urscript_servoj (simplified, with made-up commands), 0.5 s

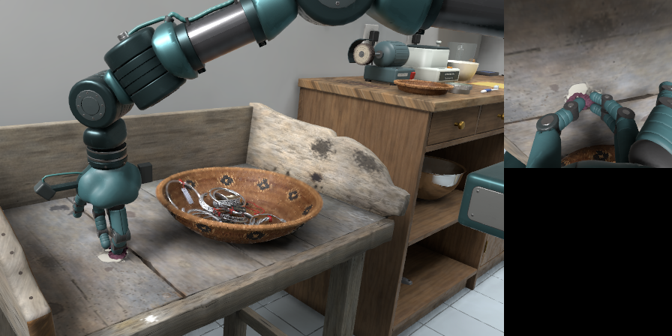R joints -49 78 48 12 54 47, 560 541 21, 9 -9 -99, 98 -14 10, 7, tips 0 -14 144, 35 102 129, 12 10 147, -12 11 147, -35 102 129. Camera -104 849 384, 70 -65 -30, -66 -75 6
servoj([-0.8509, 1.3584, 0.8388, 0.2162, 0.9384, 0.8238])
rq_move(242)
set_thumb([0.000, -0.014, 0.144])
set_index([0.035, 0.102, 0.129])
set_middle([0.012, 0.010, 0.147])
set_ring([-0.012, 0.011, 0.147])
set_little([-0.035, 0.102, 0.129])

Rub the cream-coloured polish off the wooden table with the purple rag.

servoj([-0.8599, 1.4277, 0.6772, 0.2530, 1.0289, 0.7904])
rq_move(240)
set_thumb([0.000, -0.015, 0.145])
set_middle([0.012, 0.011, 0.147])
